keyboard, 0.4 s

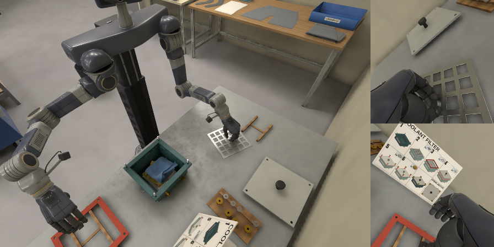R -399 676 187, 6 100 -6, 73 -9 -68, 55, tips 15 12 124, 21 82 125, 4 82 125, -13 82 121, -28 84 109. L 202 896 642, 0 100 0, -73 0 68, 8, tips 15 -35 124, 20 -60 125, 4 -56 125, -13 -53 122, -28 -55 109. Base. Camera 916, -4 76 65, 100 5 0

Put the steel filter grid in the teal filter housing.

L> r5 x8 thumb 0 -2 -2 index 0 1 -1
